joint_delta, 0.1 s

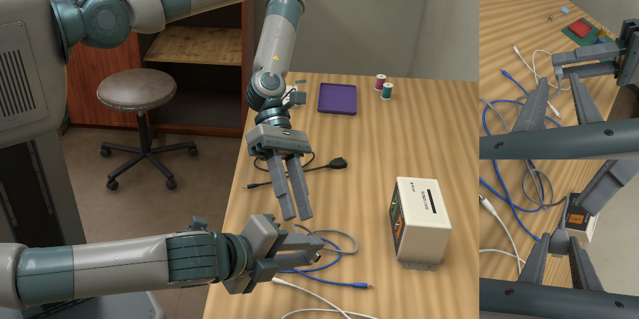R joints 67 -12 -77 58 -80 40 -129, 597 413 119, -6 88 -46, 7 47 88, 30. L joints 20 98 -48 135 5 -25 -64, 533 428 150, 82 -22 -52, 5 -89 46, 34. Torso joints 679. Camera 1062 15 767, -70 39 -60, 49 87 0

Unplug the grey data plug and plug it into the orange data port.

R500501500502500500500470 L472412557449577484383500
